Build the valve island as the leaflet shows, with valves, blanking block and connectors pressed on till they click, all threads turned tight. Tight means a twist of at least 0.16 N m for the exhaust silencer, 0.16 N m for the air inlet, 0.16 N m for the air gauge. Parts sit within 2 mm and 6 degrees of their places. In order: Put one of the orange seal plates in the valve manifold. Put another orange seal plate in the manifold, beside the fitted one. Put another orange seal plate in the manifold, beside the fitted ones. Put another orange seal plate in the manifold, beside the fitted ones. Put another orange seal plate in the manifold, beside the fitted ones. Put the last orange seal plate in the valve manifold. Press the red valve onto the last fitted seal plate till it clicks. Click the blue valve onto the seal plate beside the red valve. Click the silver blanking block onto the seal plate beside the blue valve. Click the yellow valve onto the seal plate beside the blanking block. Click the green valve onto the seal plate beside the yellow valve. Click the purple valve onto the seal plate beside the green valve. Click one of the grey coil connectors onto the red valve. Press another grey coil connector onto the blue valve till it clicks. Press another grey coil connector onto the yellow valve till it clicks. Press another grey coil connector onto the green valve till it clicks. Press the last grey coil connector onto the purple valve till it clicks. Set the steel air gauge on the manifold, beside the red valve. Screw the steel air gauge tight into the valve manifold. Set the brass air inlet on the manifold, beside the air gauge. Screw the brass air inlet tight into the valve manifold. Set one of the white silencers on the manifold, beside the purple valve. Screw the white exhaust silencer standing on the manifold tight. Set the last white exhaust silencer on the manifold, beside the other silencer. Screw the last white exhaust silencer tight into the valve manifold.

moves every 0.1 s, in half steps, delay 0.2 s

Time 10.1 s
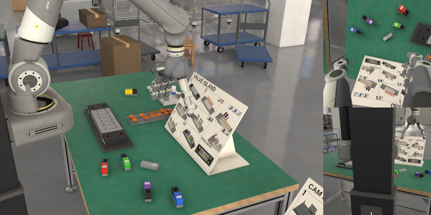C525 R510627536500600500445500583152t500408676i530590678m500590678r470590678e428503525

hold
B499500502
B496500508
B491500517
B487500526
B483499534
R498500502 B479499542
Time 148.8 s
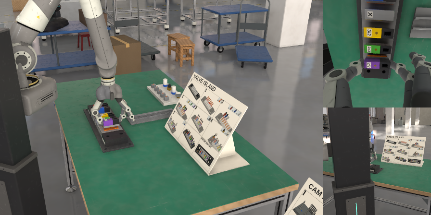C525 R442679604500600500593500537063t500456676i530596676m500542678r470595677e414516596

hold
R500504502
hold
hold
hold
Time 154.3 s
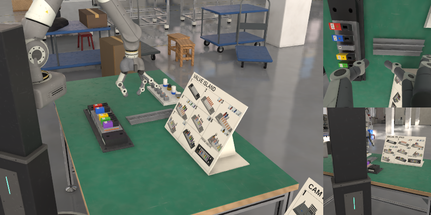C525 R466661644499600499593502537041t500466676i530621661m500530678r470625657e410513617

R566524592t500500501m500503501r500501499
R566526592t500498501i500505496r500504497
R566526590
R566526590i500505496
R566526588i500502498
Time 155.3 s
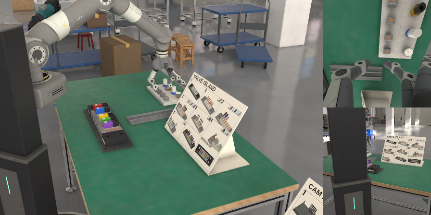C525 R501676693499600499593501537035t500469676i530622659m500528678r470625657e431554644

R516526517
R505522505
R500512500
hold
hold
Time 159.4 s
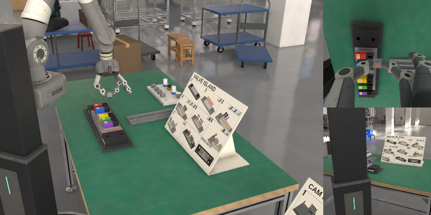C525 R432667655500600501593499537019t500478675i530594676m500520677r470599675e396511623

R498526498
R500514500
R500504500
hold
hold
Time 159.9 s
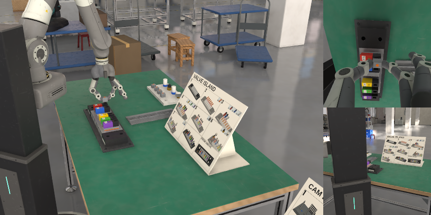C525 R428672653500600500593500537019t500478675i530594676m500520677r470599675e398513626

hold
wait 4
R498500500
R496502501
R498506500
R500510500
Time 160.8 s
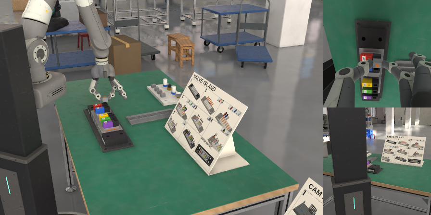C525 R428672653500600500593500537019t500478675i530594676m500520677r470599675e398513626

R500510500
R500510500
R500508500
hold
hold
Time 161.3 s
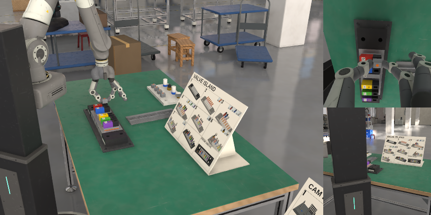C525 R428674653500600500593500537019t500478675i530594676m500520677r470599675e399514627

R500506500
R500512500
R500516500
R500518500
R500518500t500520492m500467485r500499500
R500508500t500506498m500490497
R500504500t500499500m500501501r500501500
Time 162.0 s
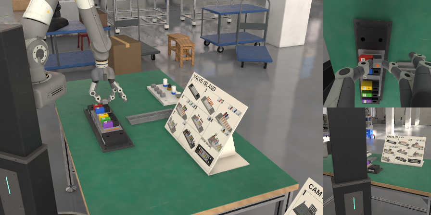C525 R428676653500600500593500537019t500479675i530594676m500520677r470599675e400515629

R500502500t500498500m500502500r500501500
Rt500497500m500503500
R500500500t500496500i500502499m500504500r500501499
Rt500495500i500516492m500505500r500513492
Rt500495500i500520489m500503500r500515490
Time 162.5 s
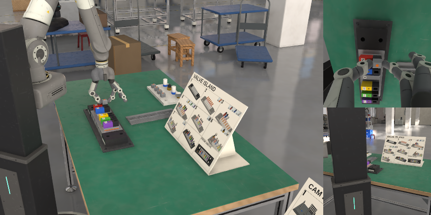C525 R428676653500600500593500537024t500476675i530594676m500523678r470599675e400515628

Rr500516489
Rt500499501i500516489r500514489
R500492500r500511492
R500474500i500508493
R505460503t500499500i500503497m500501500r500503497
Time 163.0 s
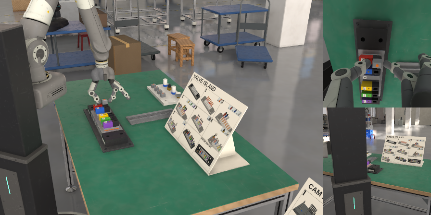C525 R428676653500600500593500537034t500470675i530616664m500527678r470617663e400515628

R517458515i500502498
R536464533498502498500i500503497r500501499
R558474551
R575484564i500505496
R588496567i500503497
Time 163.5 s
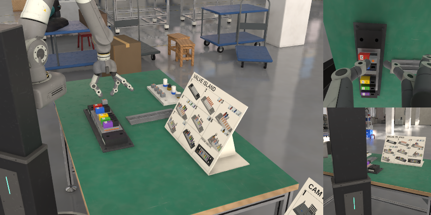C525 R432667656500600500593500536035t500470676i530621660m500528678r470624657e395512625

R592506570i500504496
R593514572
R592516570
R592518570
R592520570
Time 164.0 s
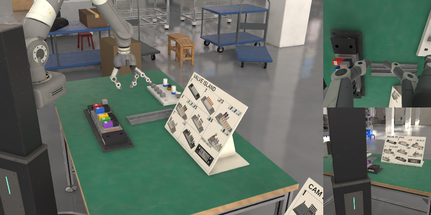C525 R453665673500600499593501536035t500469676i530624658m500528678r470625657e405522635

R592522570502498500500
R592524569
R592524567
R585522564504500497500
R574520558
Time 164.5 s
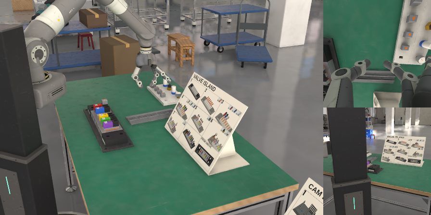C525 R481672695499600498593501537035t500469676i530625657m500528678r470625657e420544646

R561520546
R546524535
R531528522
R514526509
R503520504
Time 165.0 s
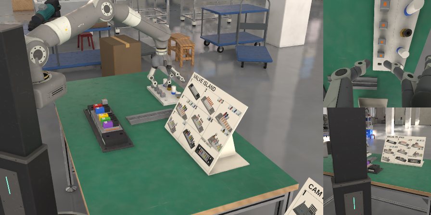C525 R499677708500600499593501537035t500469676i530625657m500528678r470625657e431569651

R500510500
hold
R500500500
hold
hold
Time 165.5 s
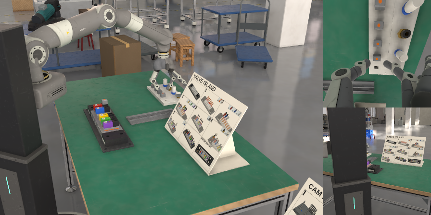C525 R501682710500600499593500537035t500469676i530625657m500528678r470625657e433574651

R500512500
R500524500500500502500
R500532500
R500532502t500504500m500496500
R500526500t500512500m500489500
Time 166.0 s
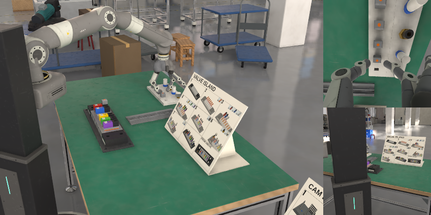C525 R501686710499600500593501537035t500469676i530625657m500528678r470625657e433576651

R500518500m500489500
R500510500t500502500i500499501m500498500r500499501
Rt500500499i500496504m500499499r500496504
Rt500499499i500494505r500494505
Rt500503499i500494505m500495499r500495504
